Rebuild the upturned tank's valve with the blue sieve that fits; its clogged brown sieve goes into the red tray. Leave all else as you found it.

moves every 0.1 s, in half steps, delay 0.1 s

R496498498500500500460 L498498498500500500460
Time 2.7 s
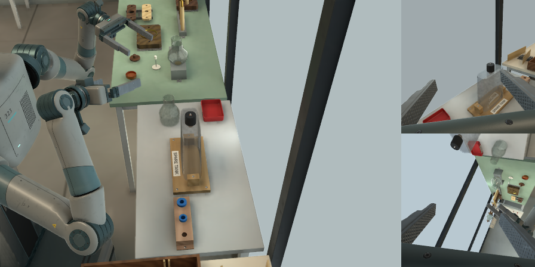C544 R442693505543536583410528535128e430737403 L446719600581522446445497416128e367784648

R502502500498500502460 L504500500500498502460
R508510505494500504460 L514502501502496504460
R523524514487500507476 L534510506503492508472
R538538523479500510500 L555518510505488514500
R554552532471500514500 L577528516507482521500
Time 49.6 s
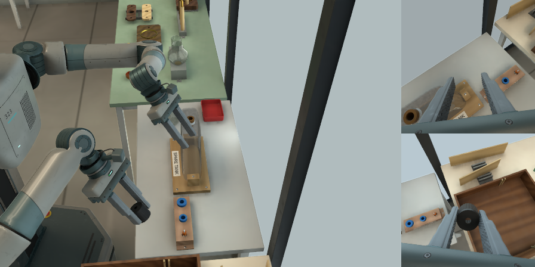C544 R465730411551585486461508408040e385700355 L494749502553582478462500407053e454725594

L508494637502478502500
L507496627502480502500
L506496613502482502500
L504496587500486500500
L502498560500490500500
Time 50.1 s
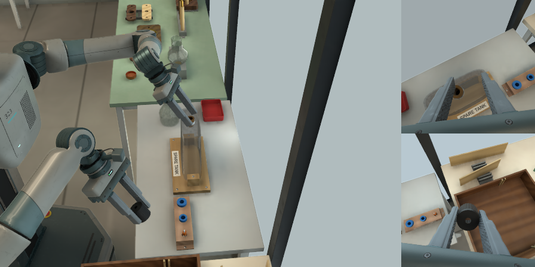C544 R465730411551585486461508408040e385700355 L496748528555582486475500403053e446725614

L499498534
hold
hold
hold
L498502502
L498506502
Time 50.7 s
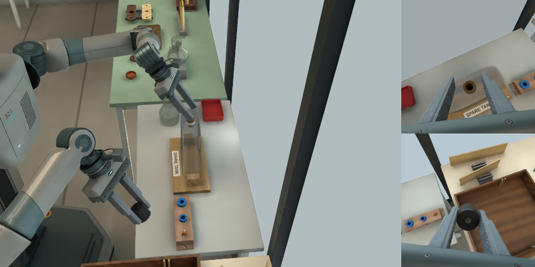C544 R465730411551585486461508408040e385700355 L497748534556582488479500402053e444725619

L498516502
L498524500
L498528500
L498528502
L498522502
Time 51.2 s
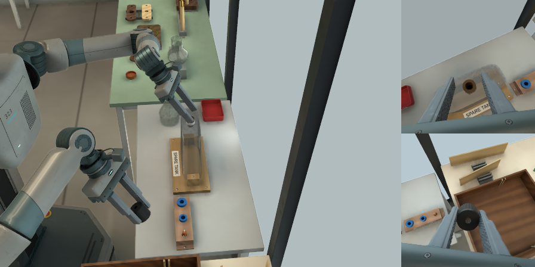C544 R465730411551585486461508408040e385700355 L497752534555582488479500402053e443727620

L498514502
hold
hold
hold
L498500502500500500469
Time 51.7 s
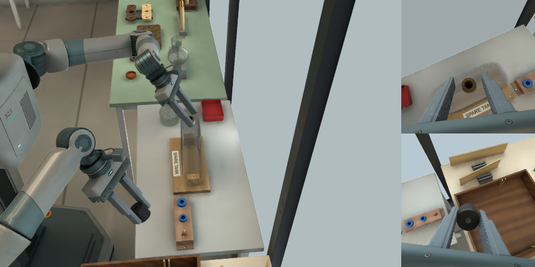C544 R465730411551585486461508408040e385700355 L497755534556582488479500402053e443729620

hold
hold
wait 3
L498494502
L498486502
L498474502
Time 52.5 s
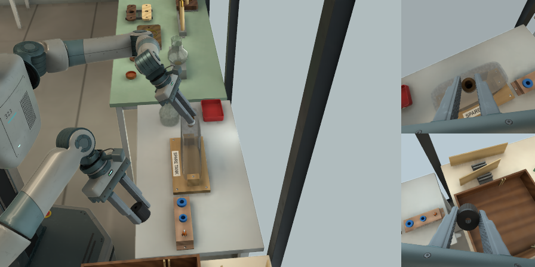C544 R465730411551585486461508408040e385700355 L497755534556582488478500402027e442729620

L498458502
L498446502
L498440506
L500444522500496498500e499464508
L505456544502494500500
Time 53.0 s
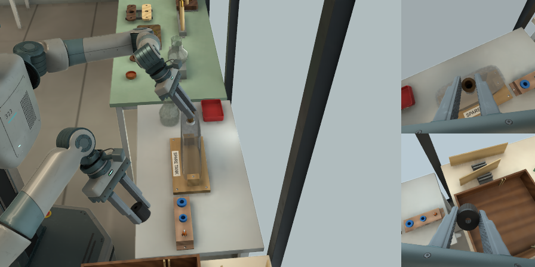C544 R465730411551585486461508408040e385700355 L497748534555582487479500402027e444725619

L512476575500488500500
L521490602500484500500
L525502620500480500500
L526506630500478500500
L526510634500478500500
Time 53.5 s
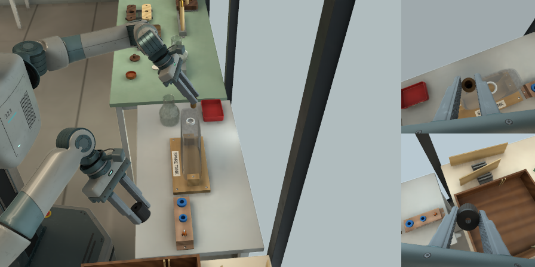C544 R465730411551585486461508408040e385700355 L499743546556582492485500401027e438722628

L526516632500478500500
L527528626500480500500
L526544616502480498500
L526564606502482498500
L525582594500482498500
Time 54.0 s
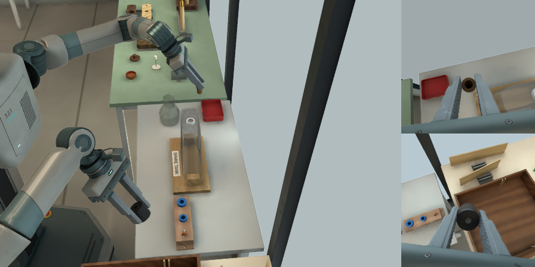C544 R465730411551585486461508408040e385700355 L506748575557582501502500400027e427724642

L526594586500484500500
L526600584500484500500e462530529
L526602582500484500500
L526604580500484498500
L526604580500484498500
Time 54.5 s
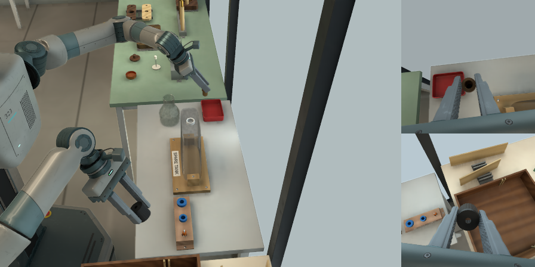C544 R465730411551585486461508408040e385700355 L512767593556583508514500401027e418730650

L526602580500484498500
L522594576500486500500
L521584568502488500500
L514564551502490500500
L510544533
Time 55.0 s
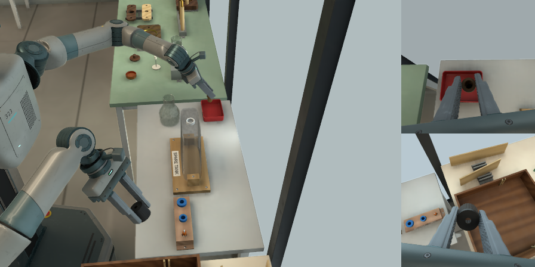C544 R465730411551585486461508408040e385700355 L517788609555583513524500403027e412737652

L505522518500496498500
hold
hold
hold
hold
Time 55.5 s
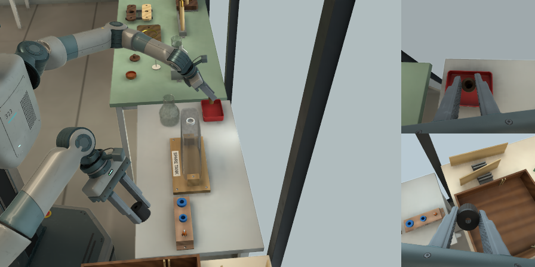C544 R465730411551585486461508408040e385700355 L519794614555582515527500404027e411739652

L498504498
L498514498
L498530498
L498544498
L496554498
L498556498
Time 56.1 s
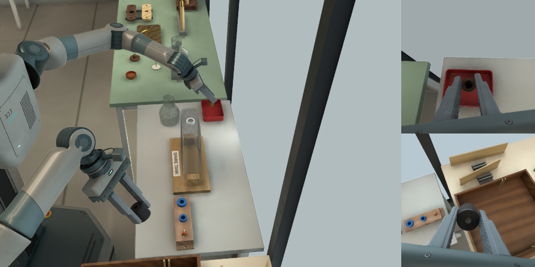C544 R465730411551585486461508408040e385700355 L519798614555582515527500404027e411740652

L498548498
L498538498e505512492
L498524500
L498514500
L498506500
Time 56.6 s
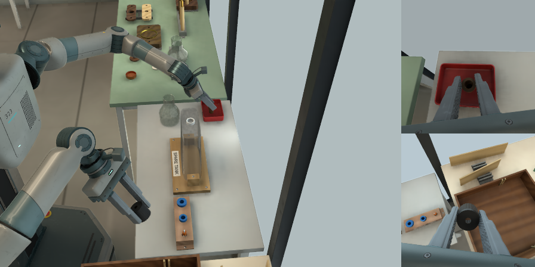C544 R465730411551585486461508408040e385700355 L519808614555582515527500404027e411744651

hold
hold
hold
L498500500500500500520
hold
hold
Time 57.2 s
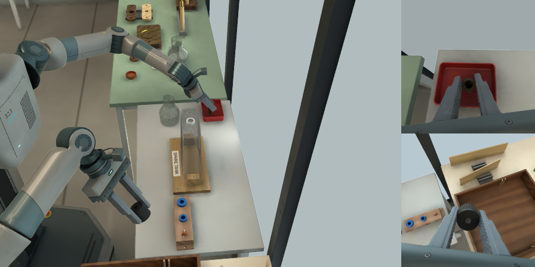C544 R465730411551585486461508408040e385700355 L519809614555582515527500404027e411744651

hold
L498494500
L498486500
L498470498
L496450496
L493430489500502500500
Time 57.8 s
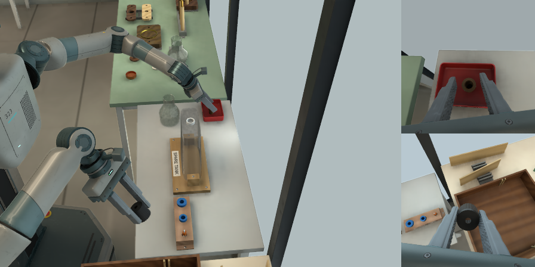C544 R465730411551585486461508408040e385700355 L519807614555582515527500404047e411744651

L486414479500504500500
L475404460500510500500
L462398441500512500500
L455396428500516500500
L450398420500518500500
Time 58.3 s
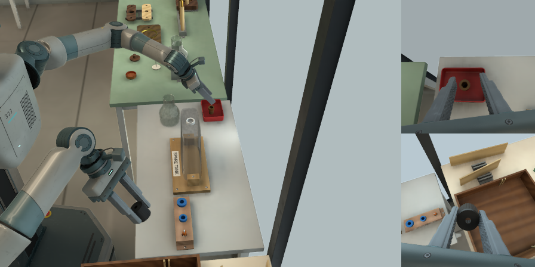C544 R465730411551585486461508408040e385700355 L516791608556582513523500403047e411738653

L448398416500518502500e518464495
L446398414500518502500
L446398412500518502500
L446398412500518500500
L446402412500518500500
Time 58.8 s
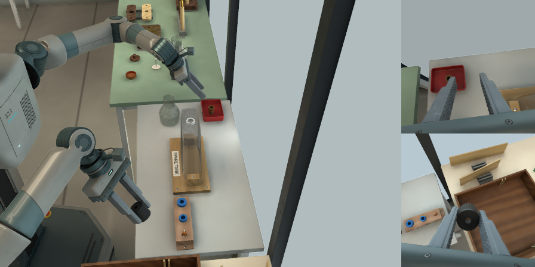C544 R465730411551585486461508408040e385700355 L506770591557582506511500401047e414731652

L449410408500518500500
L455426400500518500500
L462446389500518502500
L469466377500518502500e571490429
L474482368500518500500e574496419
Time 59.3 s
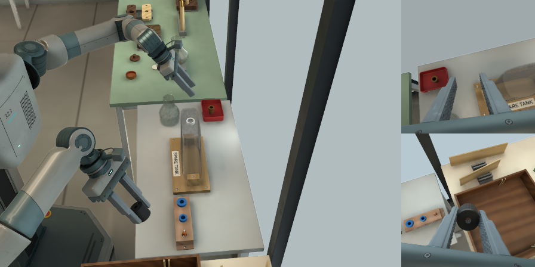C544 R465730411551585486461508408040e385700355 L496753571557582499498500400047e424726645

L476494362500518500500e575500411
L478500358500518500500
L480500358500518500500
L480500358500518500500
L478500358498516500500
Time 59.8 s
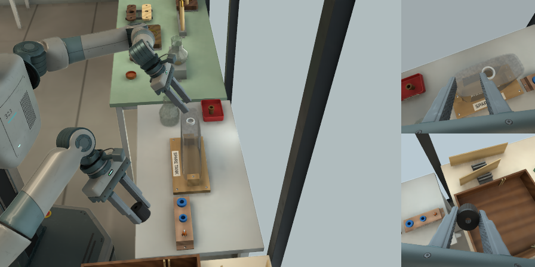C544 R465730411551585486461508408040e385700355 L492751543556582492485501401047e439726627

L478502358498516500500e556484392
Re502498502 L478502358498518500500e548470397
L480500360500518500500e544470395
L480504362498518500500e536486390
L482518368498518500500e530504394
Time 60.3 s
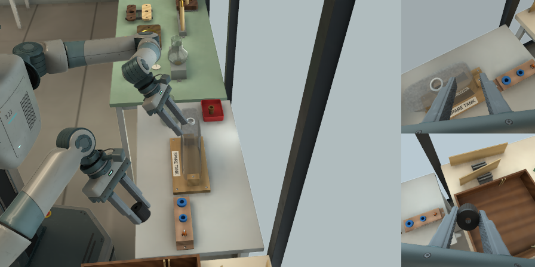C544 R465730411551585486461508408040e385700355 L488752517555582486475500403047e451723604

L489536379498518500500
L494562393500518500500
L501580406500520500500
L504600416498520500500
L508608422498520498500
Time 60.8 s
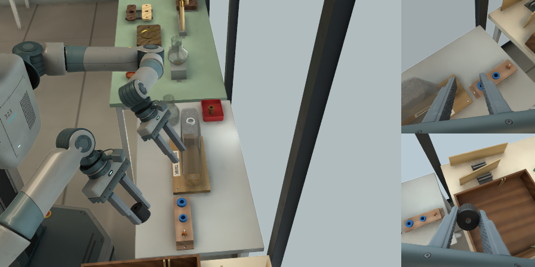C544 R465730411551585486461508408040e385700355 L486761489552583479462501408047e455727585

L510614425498520498500
L510616425498522498500
L510616425498522500500
L509612428498520500500
L509602434498518500500
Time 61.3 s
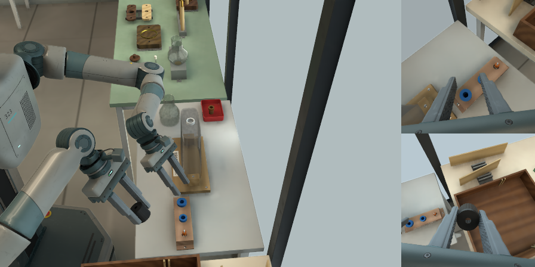C544 R465730411551585486461508408040e385700355 L488784472549583471448500414047e454741576

L506584448498514500500e489542463
L505560462498510498500
L502536478500508498500
hold
L500506498500502500500
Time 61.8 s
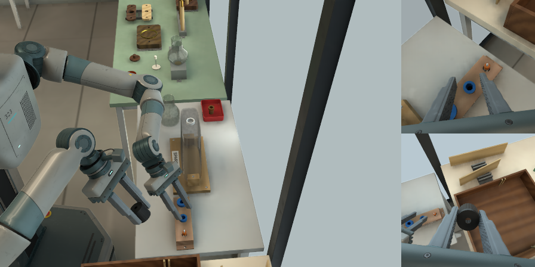C544 R465730411551585486461508408040e385700355 L490801461546582466440500420047e452749569

hold
hold
hold
L498500504
L498506506
L500514506
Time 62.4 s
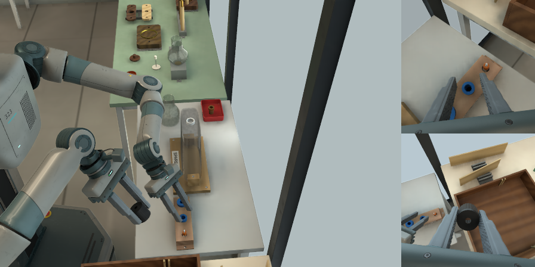C544 R465730411551585486461508408040e385700355 L490802461545582466440500420047e451750569

L500520506
L500524506
L500526506
L498520504
L498514504
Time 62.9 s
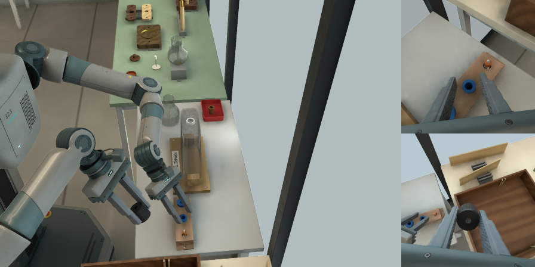C544 R465730411551585486461508408040e385700355 L490806462545582466440500420047e451752569

hold
hold
hold
L498498502500500500476
hold
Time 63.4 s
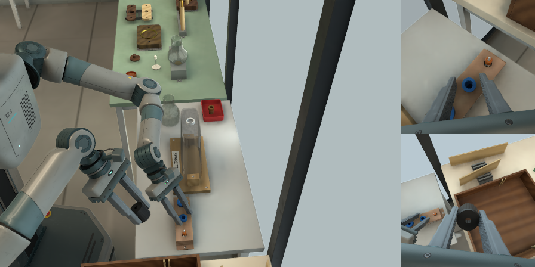C544 R465730411551585486461508408040e385700355 L490808462545582466440500420047e450753570

hold
hold
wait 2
L500492500
L500486500
L500472502
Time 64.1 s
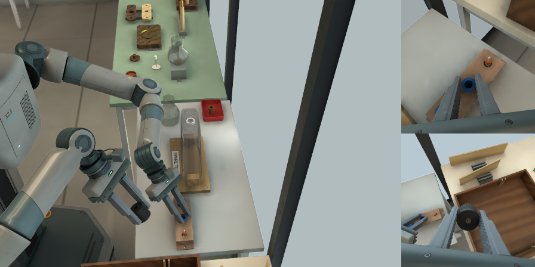C544 R465730411551585486461508408040e385700355 L490808462545583466440500420027e450753570

L498460502
L498446504
L498438506500498500500
L501426516500496500500
L502416528500494500500
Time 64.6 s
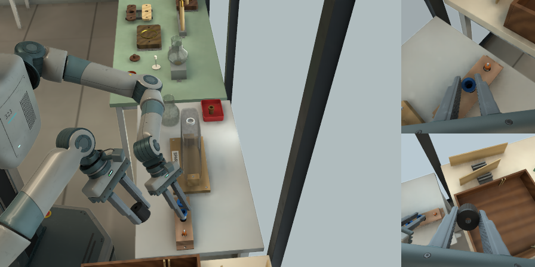C544 R465730411551585486461508408040e385700355 L490799462545582466440500420027e452749570

L503402544500490500500e516442529
L504392558500488500500
L505384569500484500500
L507380573500484500500
L506378577500484500500
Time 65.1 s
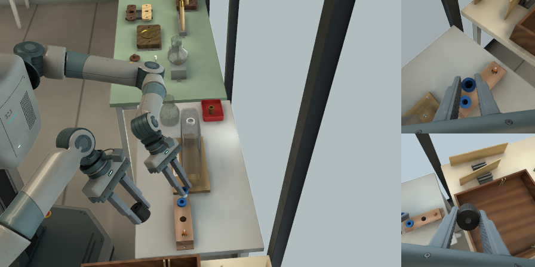C544 R465730411551585486461508408040e385700355 L491778472548582470447500415027e455738576

L506378577500484500500
L506382579500484500500
L506388581500482500500
L507404591500482500500
L508422603500482500500
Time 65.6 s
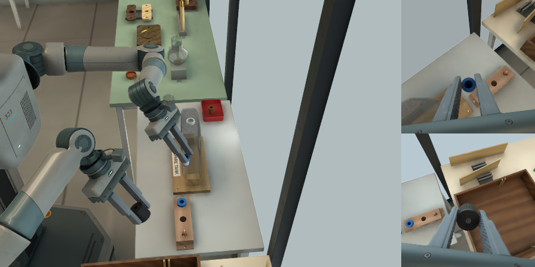C544 R465730411551585486461508408040e385700355 L493754488551582475457500410027e456724585

L507448617500482500500
L508470631500482500500e473482598
L508484639500480500500
L510492641502480502500
L506496633502482502500
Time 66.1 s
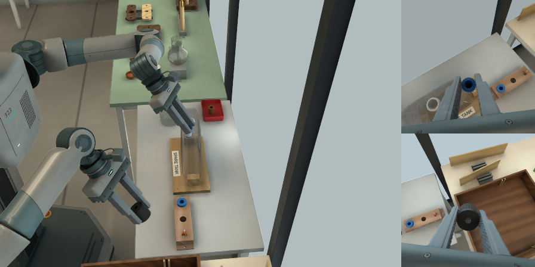C544 R465730411551585486461508408040e385699354 L495745513554582482469499405027e451718603

L505496617502484500500
L503496590500488500500
L501498562500492500500
L501498536
hold
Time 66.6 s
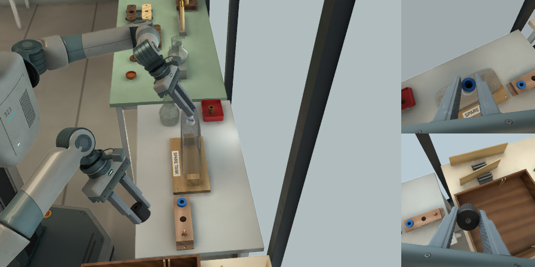C544 R465730411551585486461508408040e384699354 L496745533555582487478499402027e444718619

hold
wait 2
L498500500
L498502500
L498508500
L498514500
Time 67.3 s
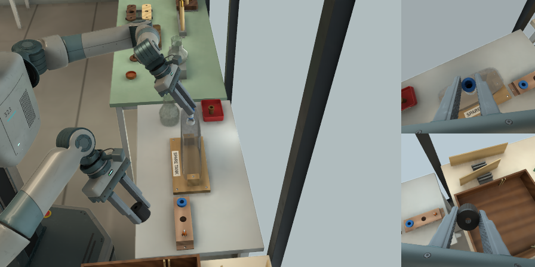C544 R465730411551585486461508408040e385699354 L497746534555582487478500402027e443718621

L498522500
L498526500
L496530502
L496530502
L498528502
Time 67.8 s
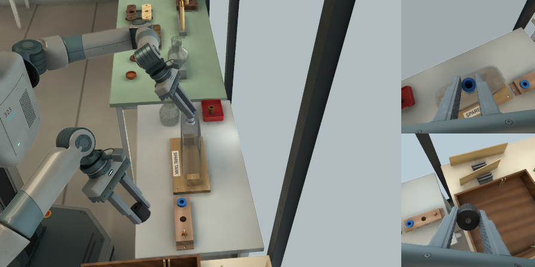C544 R465730411551585486461508408040e385699354 L497749533555582487478500402027e443721621

L498524500
L498518500
L498512500
hold
hold
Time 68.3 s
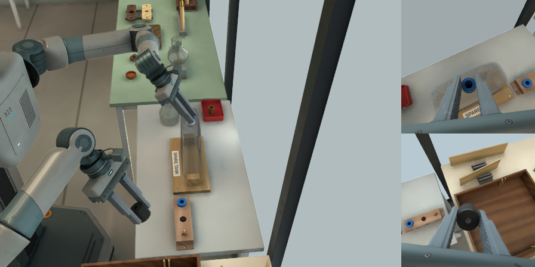C544 R465730411551585486461508408040e385699354 L497755533555582487478500402027e442724622

hold
hold
L498500502500500500517
hold
hold
hold
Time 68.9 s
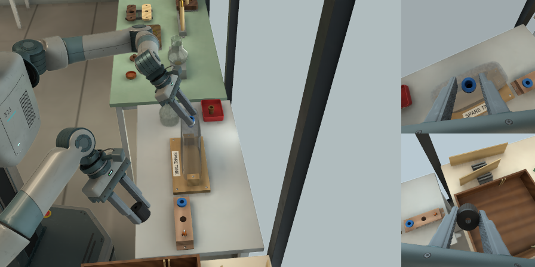C544 R465730411551585486461508408040e385699354 L497756534555582487478500402044e442725622

hold
L498492502
L498484500
L498472498
L497462490500502500494
L496460472500504500500
L496466450500508500500
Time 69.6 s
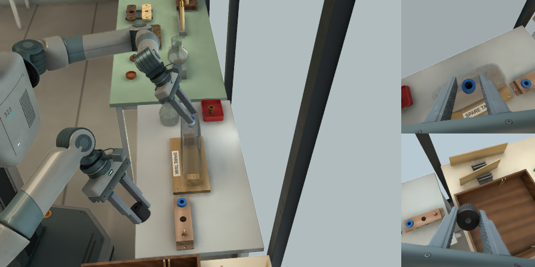C544 R465730411551585486461508408040e385699354 L497752533555582487478500402038e443723621

L494482419500514500500
L494496395500518498500
L491508377500522498500
L490514369500522498500e537502402
L490520367500522500500
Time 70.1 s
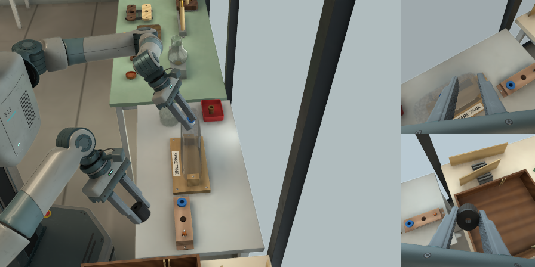C544 R465730411551585486461508408040e385699354 L496749517554582482469500405038e449721608

L489526371498522500500
L491540377498522498500
L490554387498520498500
L490572395498518498500
L491582401498516498500
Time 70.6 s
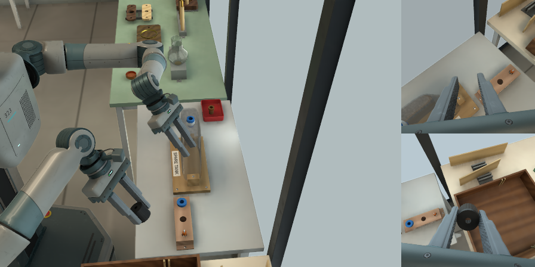C544 R465730411551585486461508408040e385699354 L494756490551582474455500411038e455724589

L491592405498514500500
L493592405498514498500
L491594405498514500500
L491592407498516498500
L491594407500516498500
